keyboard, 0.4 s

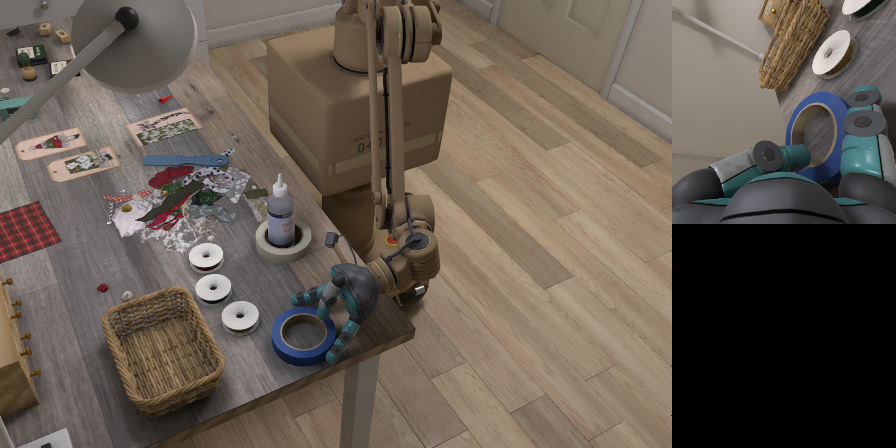R -9 898 749, -86 21 -46, 19 98 10, 98, tips 0 17 94, 70 40 120, -70 40 119. Camera 965, 2 68 74, 100 -3 0

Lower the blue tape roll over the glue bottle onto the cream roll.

> a2 f10 s1 z2 index 5 3 -4 middle -1 1 -2
